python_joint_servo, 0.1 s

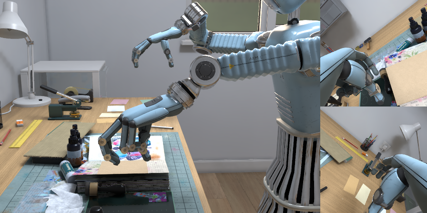R joints 80 66 -33 125 57 -98 64, 581 -142 220, 0 0 -100, 100 0 0, 108, tips 16 23 126, 25 155 127, 7 155 127, -11 156 122, -28 156 103. L joints 68 97 -64 84 84 -33 24, 655 496 98, 0 0 -100, -99 -15 0, 52, tips 16 -55 128, 26 -123 127, 7 -123 127, -9 -63 72, -21 -61 62. Torso joints 226. Camera 635 1281 406, -5 -97 -24, -100 5 0
right.servo_j([1.388, 1.156, -0.569, 2.186, 0.992, -1.706, 1.125])
right.gripper.move(0.108)
right.move_thumb(0.016, 0.023, 0.126)
right.move_index(0.025, 0.155, 0.127)
right.move_middle(0.007, 0.155, 0.127)
right.move_ring(-0.011, 0.156, 0.122)
right.move_little(-0.028, 0.156, 0.103)
left.servo_j([1.194, 1.695, -1.115, 1.471, 1.472, -0.578, 0.414])
left.gripper.move(0.052)
left.move_thumb(0.016, -0.055, 0.128)
left.move_index(0.026, -0.123, 0.127)
left.move_middle(0.007, -0.123, 0.127)
left.move_ring(-0.009, -0.063, 0.072)
left.move_little(-0.021, -0.061, 0.062)
torso.move(0.226)

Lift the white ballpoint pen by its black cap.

left.servo_j([1.205, 1.711, -1.102, 1.483, 1.482, -0.602, 0.409])
left.move_middle(0.007, -0.124, 0.127)
left.move_little(-0.020, -0.061, 0.062)
